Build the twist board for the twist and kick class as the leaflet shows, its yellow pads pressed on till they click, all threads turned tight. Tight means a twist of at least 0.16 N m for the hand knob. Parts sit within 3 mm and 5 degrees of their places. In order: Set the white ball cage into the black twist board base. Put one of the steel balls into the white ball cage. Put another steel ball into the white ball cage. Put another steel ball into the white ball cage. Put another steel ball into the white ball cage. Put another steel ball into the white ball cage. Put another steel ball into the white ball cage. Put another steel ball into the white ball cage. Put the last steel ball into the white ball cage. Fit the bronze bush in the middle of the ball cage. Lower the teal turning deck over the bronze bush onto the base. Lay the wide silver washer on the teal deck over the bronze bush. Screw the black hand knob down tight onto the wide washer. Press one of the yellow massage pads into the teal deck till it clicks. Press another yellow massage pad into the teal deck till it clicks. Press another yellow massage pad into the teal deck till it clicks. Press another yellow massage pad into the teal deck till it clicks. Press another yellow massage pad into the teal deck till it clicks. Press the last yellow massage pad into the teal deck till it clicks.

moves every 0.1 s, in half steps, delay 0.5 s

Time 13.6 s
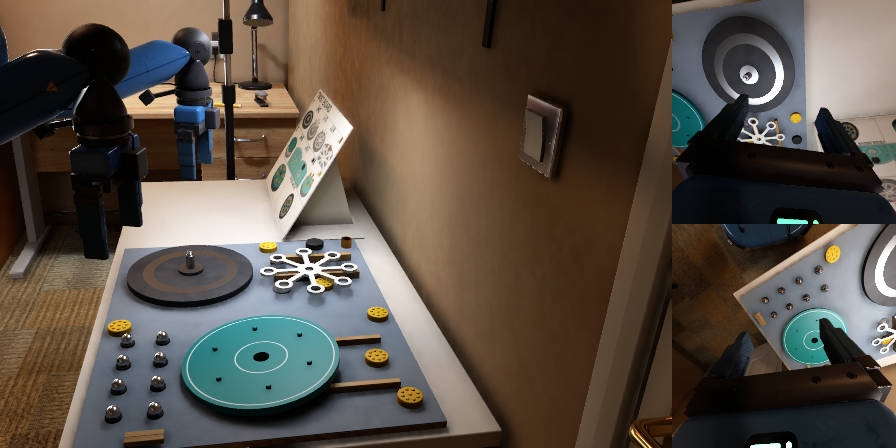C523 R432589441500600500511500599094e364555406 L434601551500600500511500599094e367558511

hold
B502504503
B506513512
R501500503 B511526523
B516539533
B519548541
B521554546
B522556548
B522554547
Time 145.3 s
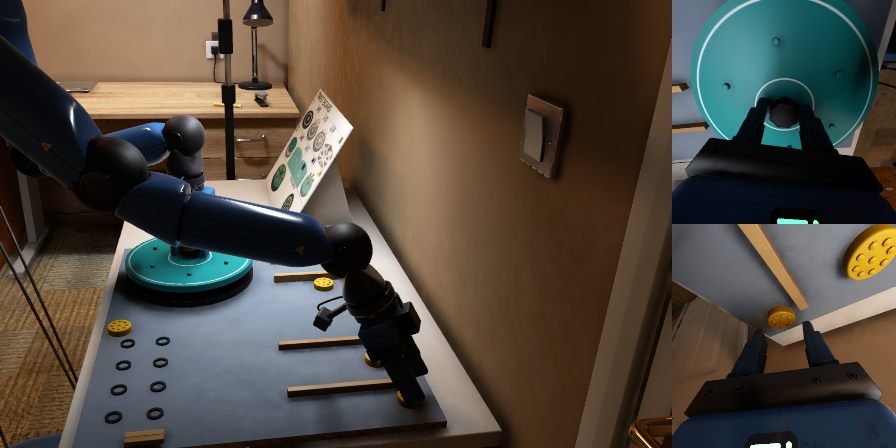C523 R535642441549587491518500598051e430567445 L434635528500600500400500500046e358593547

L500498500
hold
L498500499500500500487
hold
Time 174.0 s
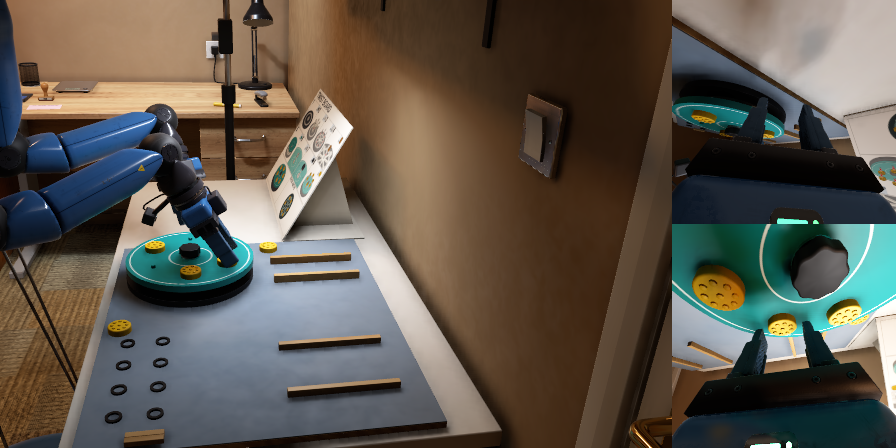C523 R455633523549586511481499598051e375593456 L428636571539582459573500569045e342594547

R448482442500514519500
R434496424501518526500
R424508413501522531500
R420514411498522531500
R421520414498522531500
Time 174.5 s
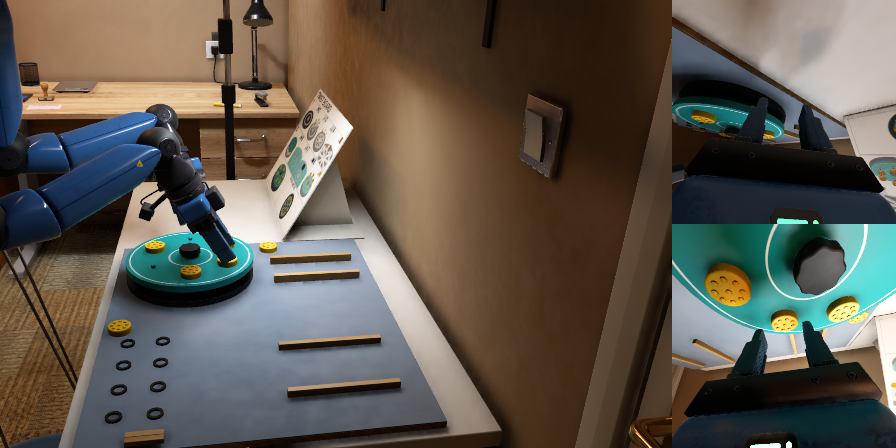C523 R453630521547588509482499598051e375593455 L428636571539582459573500569045e342594547

R422528415499522530500
R425534419499520530500
R433542428499518525500
R449546444500514519500
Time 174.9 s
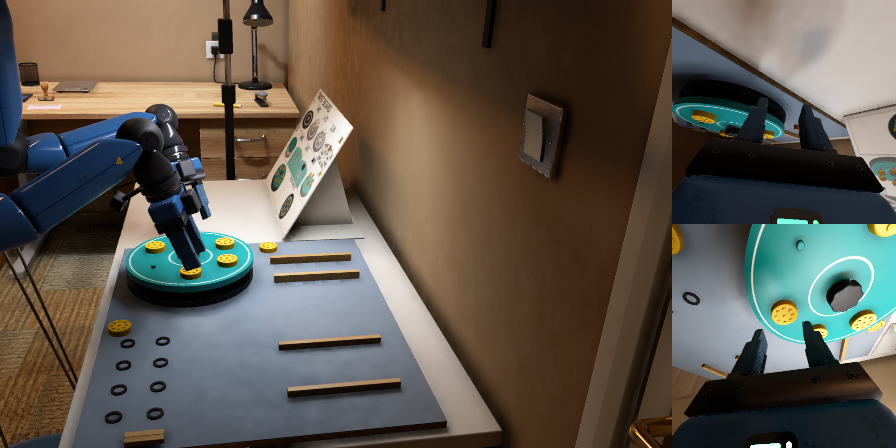C523 R442628508534594506493497600051e368594447 L428636571539582458573500569045e342594547

R472542469500508512500
R488530488499504506500
R498514496
hold
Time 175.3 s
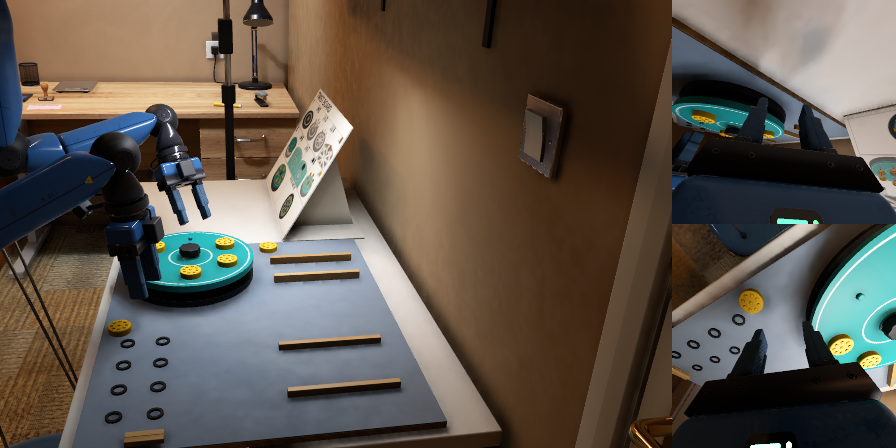C523 R422634487510600501512498599051e357594437 L428636571539582459573500569045e342594547

R500500500
hold
R498502499
R500510500
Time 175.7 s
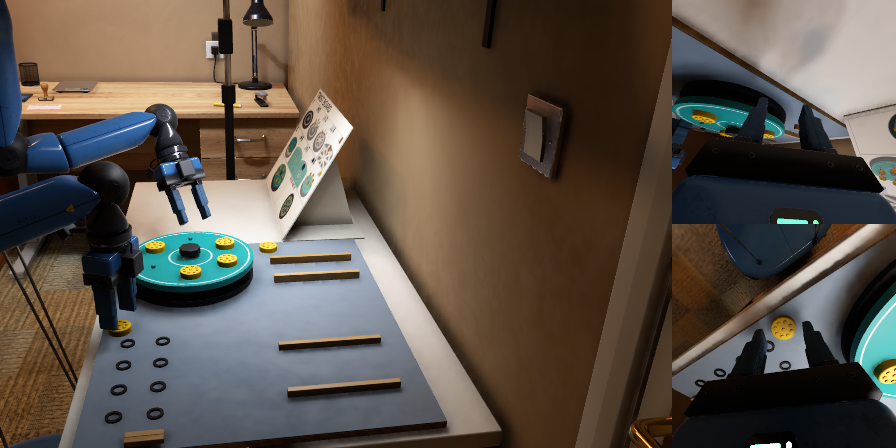C523 R415643479500600501519499598051e350592433 L427636571539582459573500569045e342594547

R500518500
R502520501498500499500
R500516500
hold
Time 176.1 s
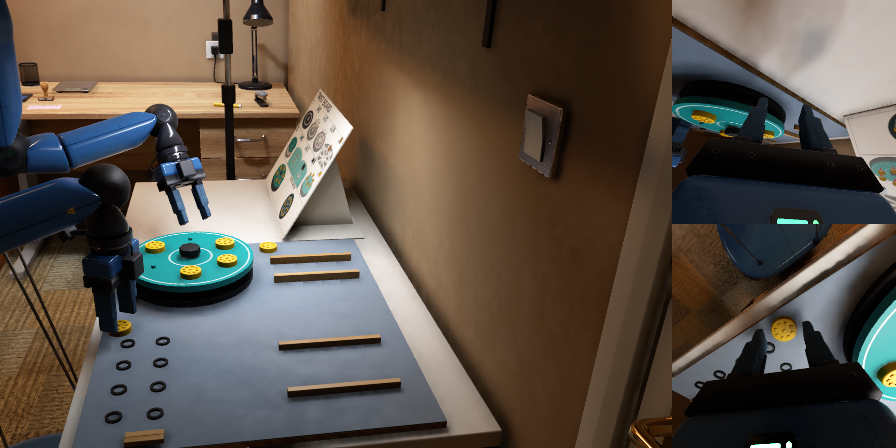C523 R415643479500600501519499598051e350592433 L428636571539582459573500569045e342594547

hold
hold
R500500500500500500460 L500500500500500500506
R500500500500500500460
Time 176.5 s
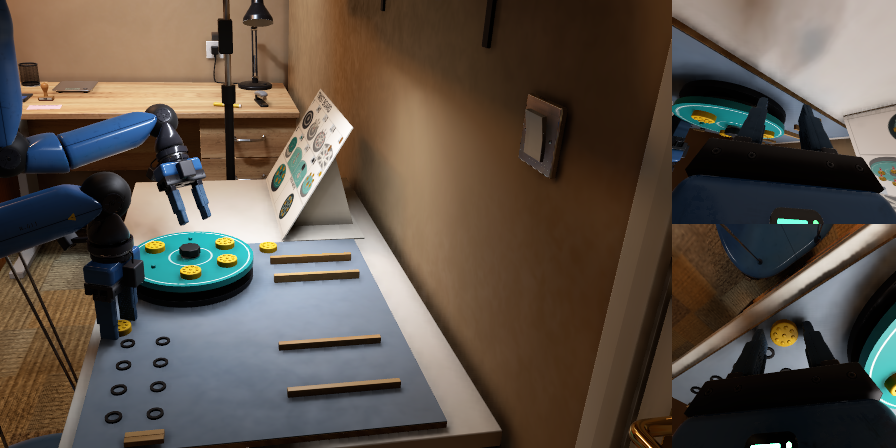C523 R415647479500600500519500598051e350592433 L428636571539582459573500569045e342594547

R500500500500500500460
R500498500500500500460
R500498500500500500490
R500500500500500500490
R499496502500500500490 L504498500502500501500
R501482503 L515498497502498504500
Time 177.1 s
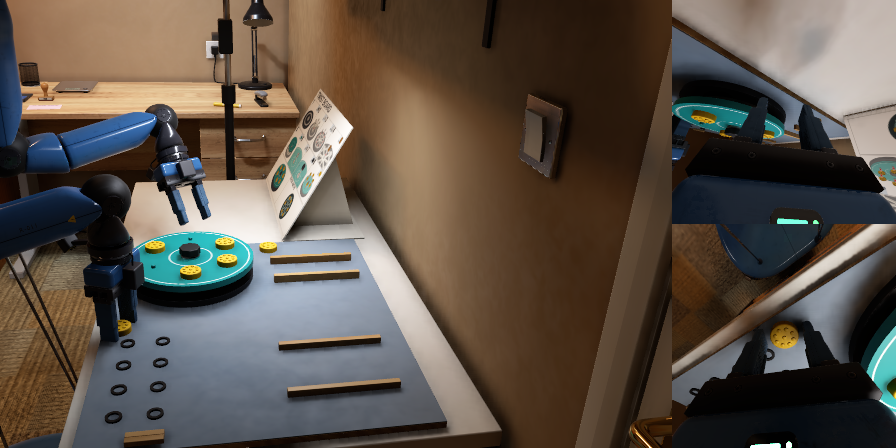C523 R415648479500600500519500598045e350592433 L428636571539582459573500569045e342594547

R503466511500496500500 L535500493507494509500
R503452530500490500500 L557500490511490513500
R506446552500484500500 L577500487515488518500
R512452574501476503500 L590500486518486520500
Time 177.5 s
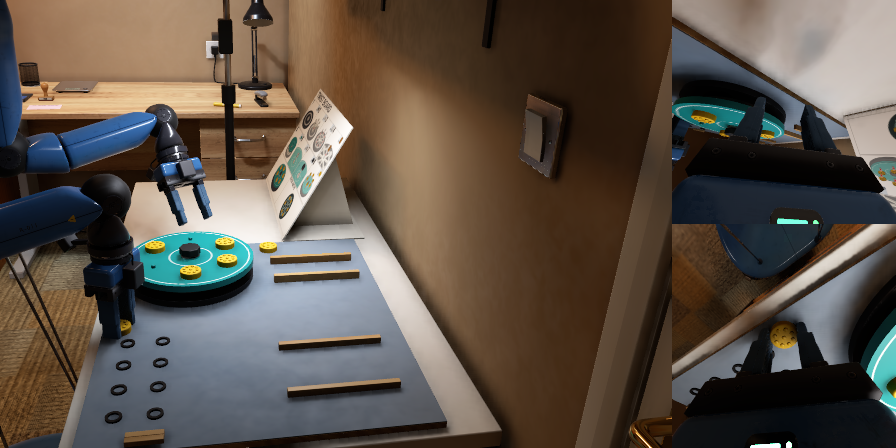C523 R415648479500600500519500598036e350592433 L428636571539582459573500569051e342594547

R514462590501472503500 L594500483518486520500
R513470596502470501500 L594502483517486522500
R511478592502470501500 L588508485517486519500
R510490578502476501500 L573518487514488515500
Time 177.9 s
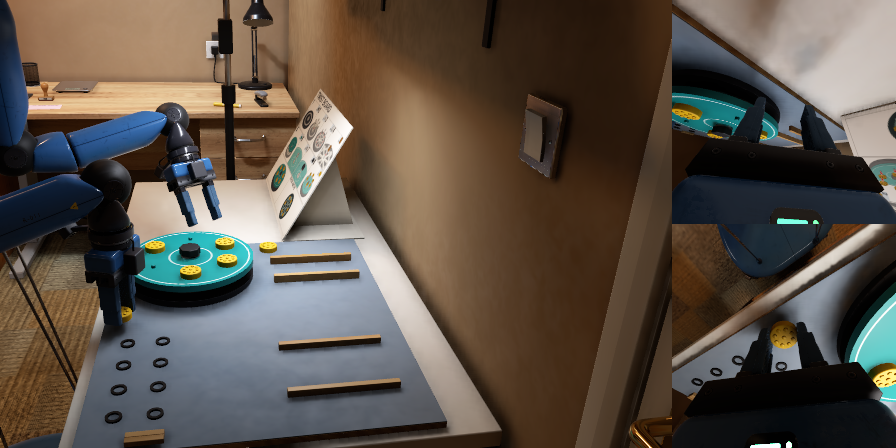C523 R415642481500600500517500599036e352593434 L433636570536586463571501571051e346594550

R508502558502482501500 L551524488512490512500
R503514534501490498500 L529526494508494507500
R501516514501494498500 L511520497
R500508504 L503510499
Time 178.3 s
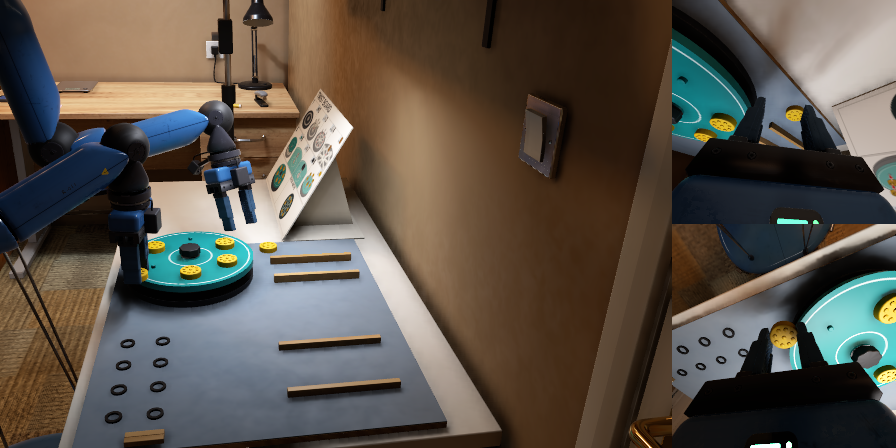C523 R418632501500600500495500600036e366594444 L455637566523595480561502579051e366592556

hold
hold
R500508500 L500506500
R502516501 L500514500
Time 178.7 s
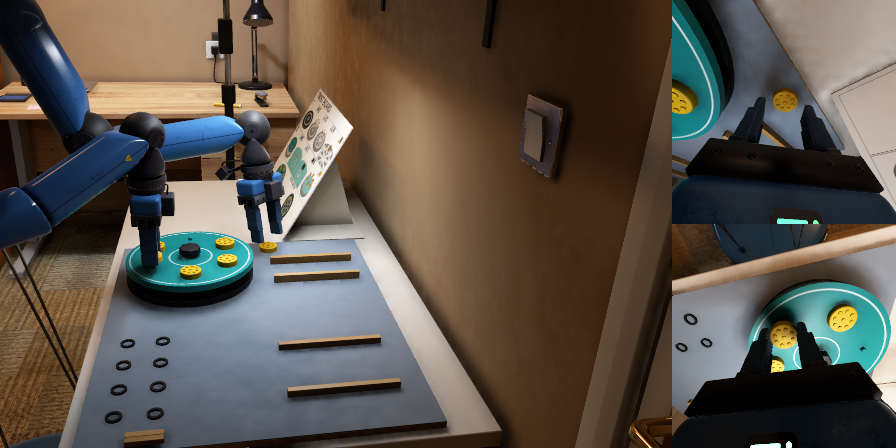C523 R420632514500600500481500598036e372594453 L468642564514598490555500583051e380587556

R502520501 L498516499
R500522500 L497516501
R498524499
R499532497497502501500
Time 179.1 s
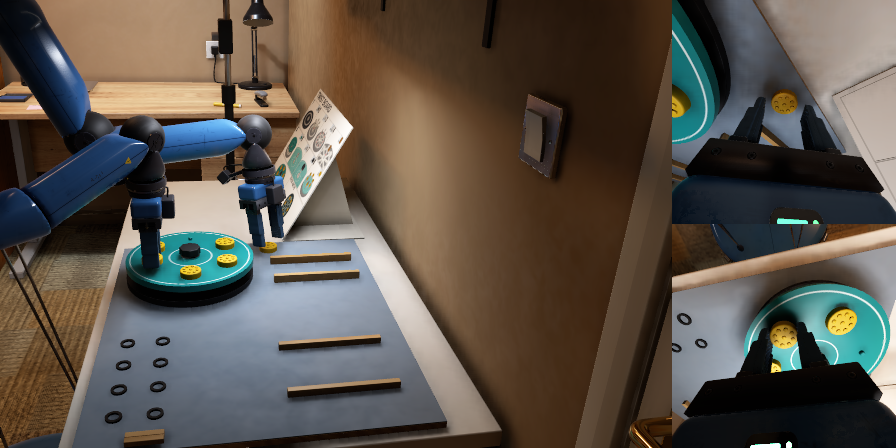C523 R420633515500600501480499598036e372594453 L468643564515598490555500583051e381587556

R499532497
hold
R499524497
R499514497
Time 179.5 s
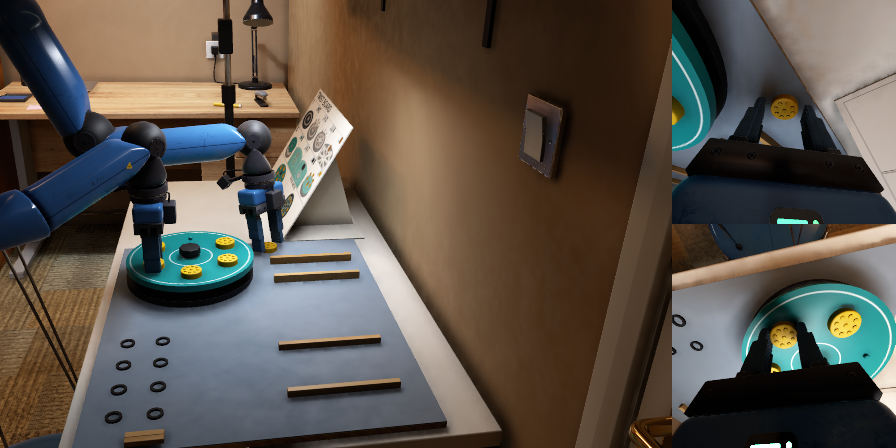C523 R420636515500600501480499598036e372593453 L468647564515598490555500583051e381587556

R497504498
R497496498
R498494499
hold
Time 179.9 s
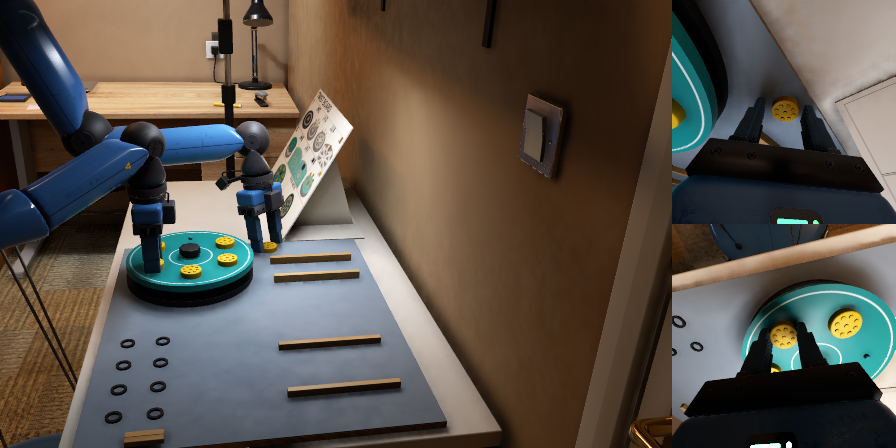C523 R420636515501600500480500598036e372593453 L467647564515598490555500583051e381587556

hold
hold
hold
R500498500502500501510 L500500500500500500460
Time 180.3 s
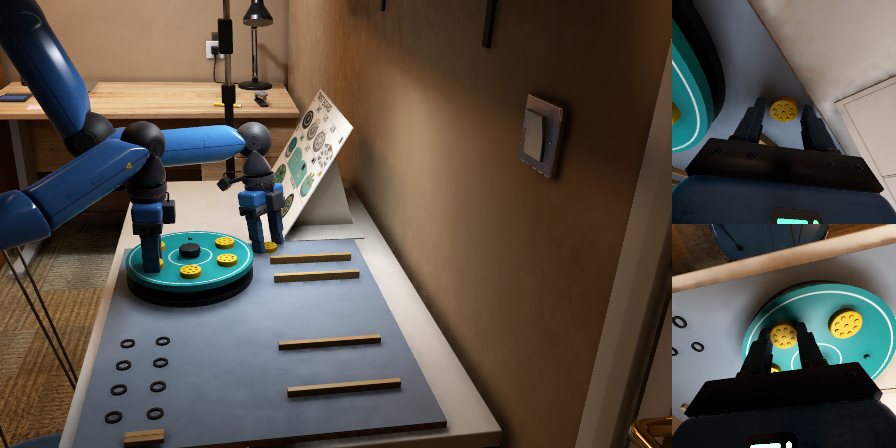C523 R420636515500600500481500598036e372594453 L468647564515598490555500583051e381587556

R500498500500500500509 L500500500500500500460
L500500500500500500460
hold
L498500499500500500460
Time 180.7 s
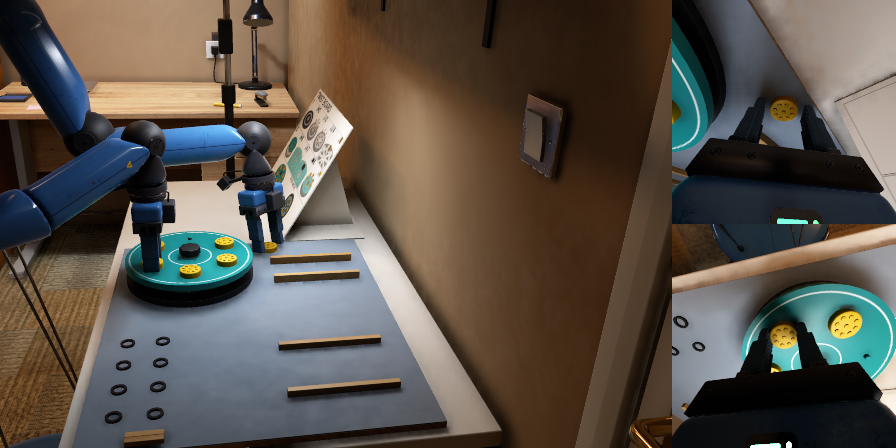C523 R420636515500600499481501598036e372594453 L468647564515598490555500583051e381587556

L498500499500500500490
R498496499 L500496500500500500490
R500482496 L498486499500498500490
R505472484 L493472496
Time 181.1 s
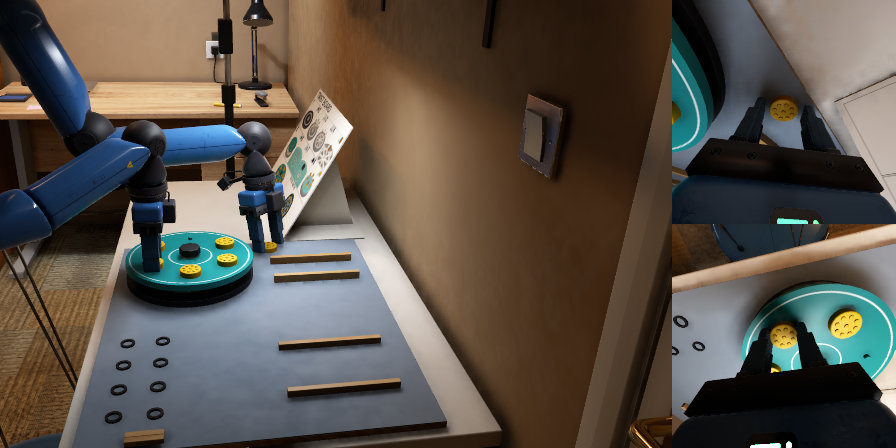C523 R420636515500600499481501598041e373594453 L468647564515598490555500583044e381587556

R513472466 L480456491500492500500
R520482442502500501500 L462446482500484500500
R526498420 L439450473502478501500
R526512416 L424456467501472503500
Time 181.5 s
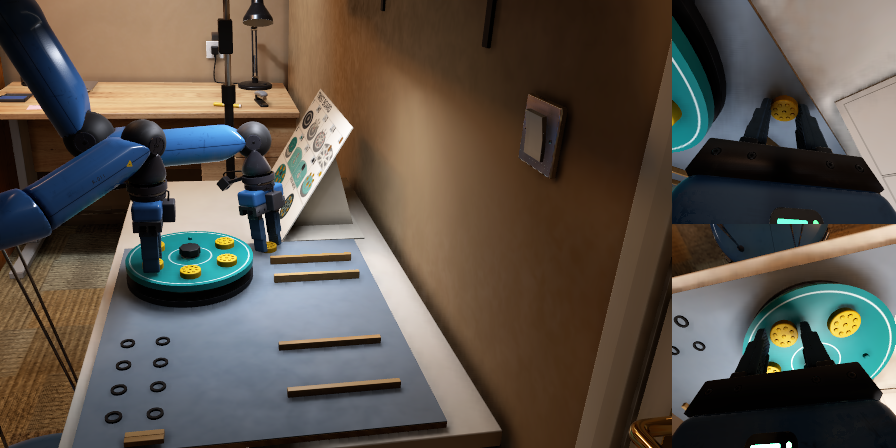C523 R420635515500600499481501598045e373594453 L468647564515598490555500583036e381587556

R521512436 L416466465499468502500
R513508461 L414474465497466501500
R506504485 L415482466499466502500
L422492468500468500500
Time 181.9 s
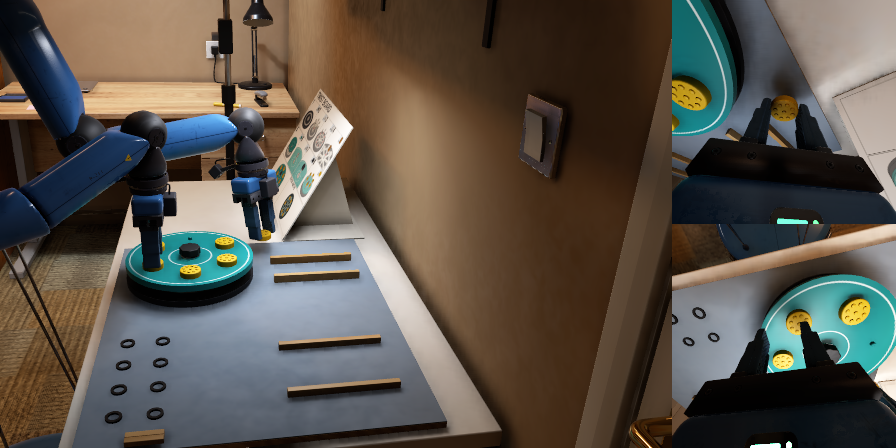C523 R423630508499600500480500598045e371594451 L464638562516598491550500587036e376589555

L433504472500474500500
R500500500 L450514478499482502500
L472520488499490502500
L489520496500496500500
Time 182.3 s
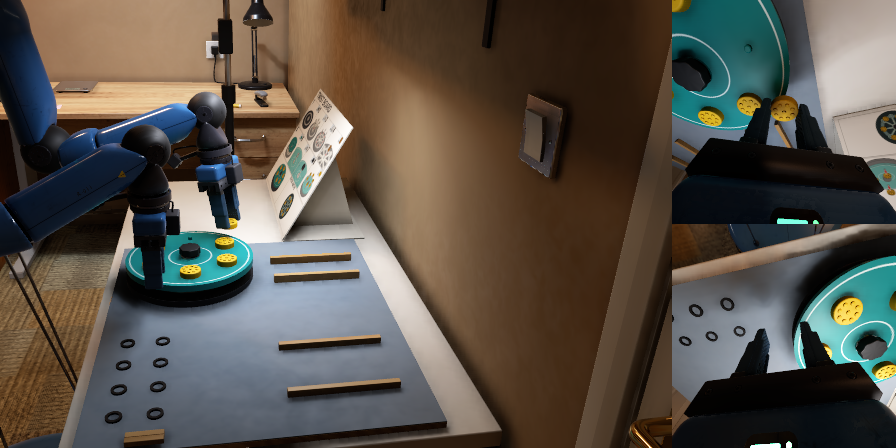C523 R427632493499600501481499598045e367594445 L446630554517598495528500596036e359593551

L497512498500498500500
R500500500
L500500500
hold
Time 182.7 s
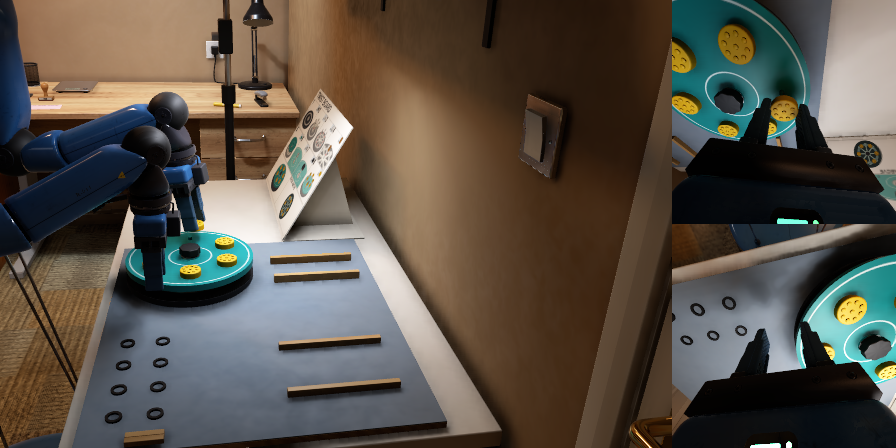C523 R427632493499600500481500598045e367594445 L431630548517598498509500600036e344594550

L500502500
L503508499
L503514499
L503520499
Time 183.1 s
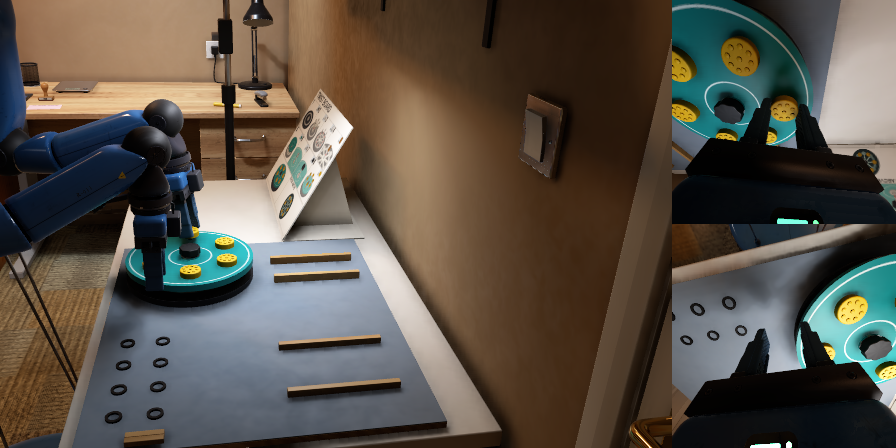C523 R427632493499600500481500598045e367594445 L430633548517598499506500600036e342594550

L500522500
L498526499
L497532501
L499534502
R503502502500500500500
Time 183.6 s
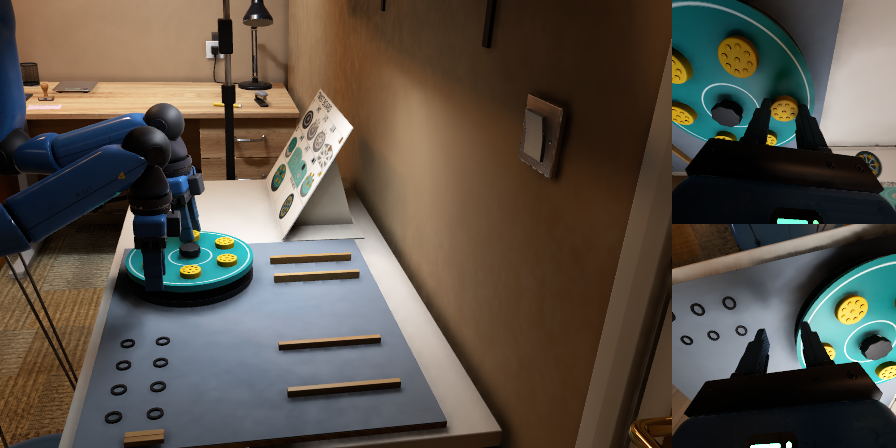C523 R427632493499600500481500598045e367594445 L430635547517598499506500600036e342594550

L496524502
L496514502
R503498502 L499504502
L499496502
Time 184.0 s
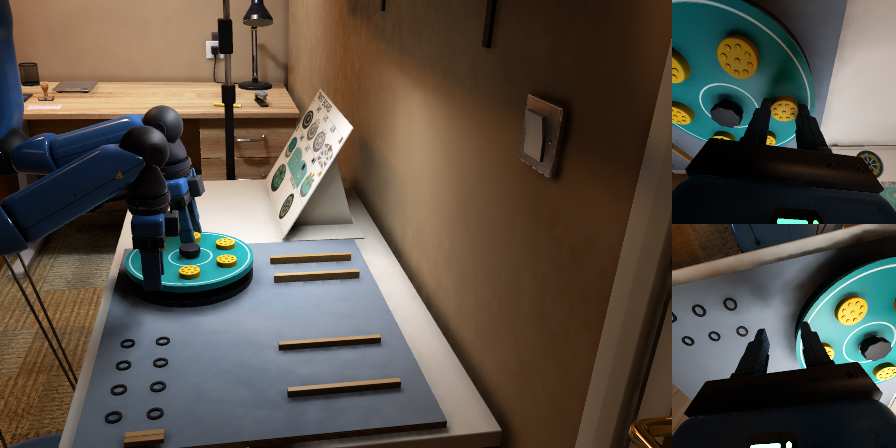C523 R427632493500600500481500598045e367594445 L431635547519598499506500600036e342594550

hold
L498496499
hold
hold
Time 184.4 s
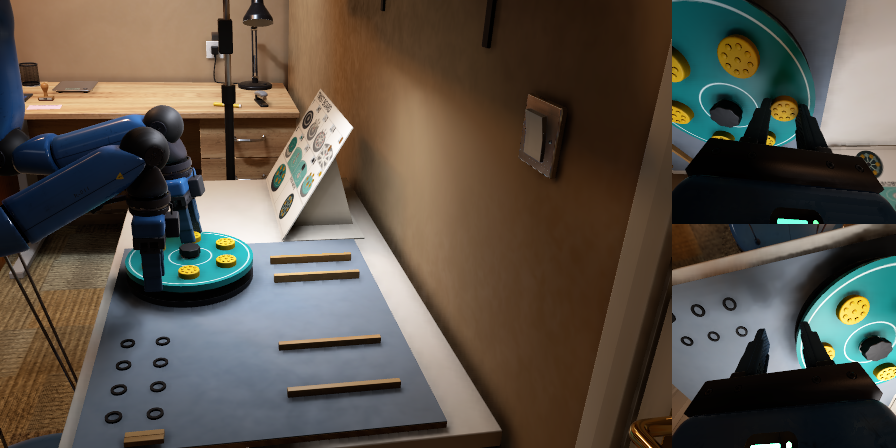C523 R427632493500600500481500598045e367594445 L431635547519598499506500600036e342594550

hold
R500500500500500500509 L500496500498500499518
hold
hold
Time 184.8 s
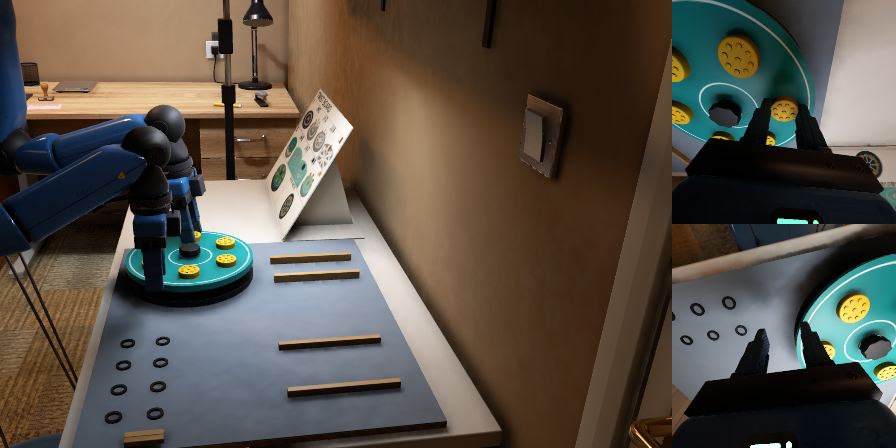C523 R427632493500600500481500598045e367594445 L431635548517598499506500600036e342594550

hold
hold
R503498490500500496500 L498494503
R505494475502500489500 L496482507
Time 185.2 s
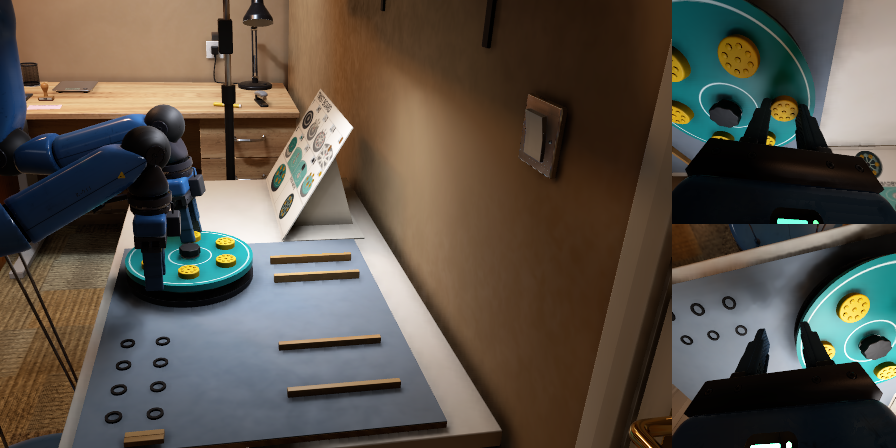C523 R427632493500600500481500598045e367594445 L431635548518598499506500600036e342594550

R508488451504500481500 L482476522
R513482426506500471500 L467476543499500497500
R513482426506500471500 L455480561500500496500
R506486446503500479500 L442488575501500494500
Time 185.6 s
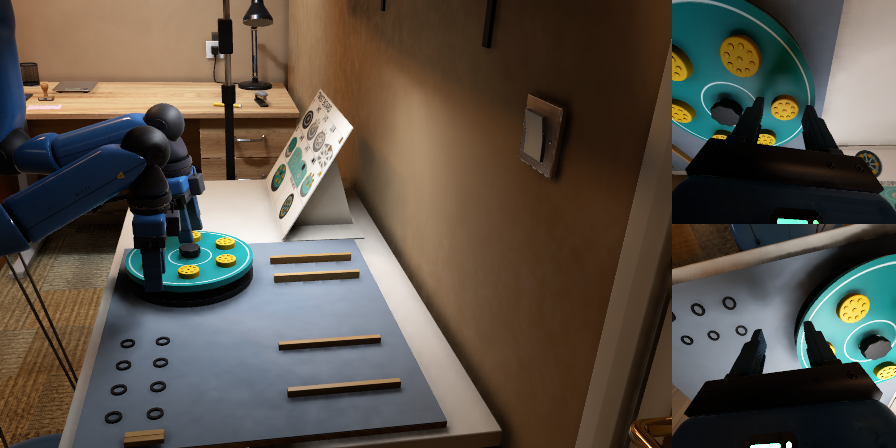C523 R427632493500600500481500598054e367594445 L431634547518598499506500600054e342594550

R506492471503500488500 L441496581500500493500
R503498490 L444500579
R503500499 L456502562502500497500
L471502541502500497500
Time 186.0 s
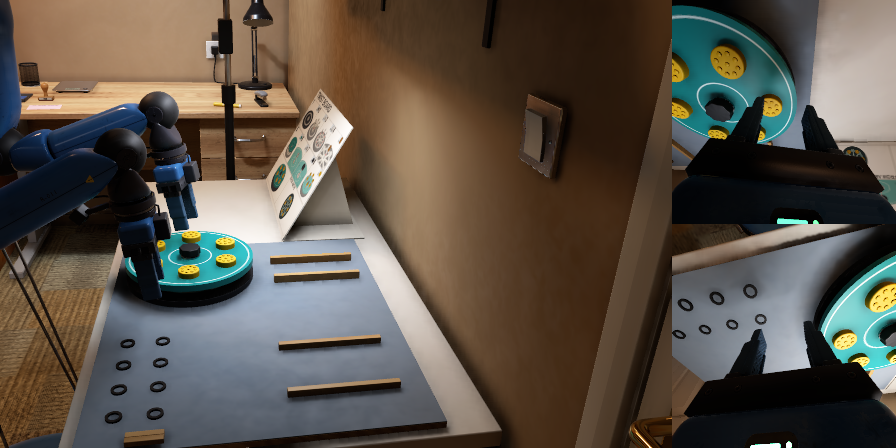C523 R430629481516599504480499598054e357594439 L426630555519598498506501600054e339594550

L485500521
hold
L499500502
hold
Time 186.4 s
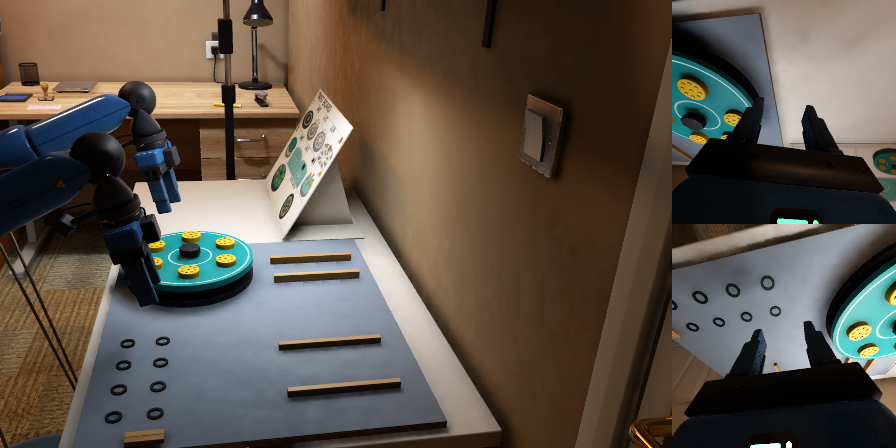C523 R431627475524597506480499598054e349592435 L413628571524597497506501600054e329593544

hold
hold
hold
hold
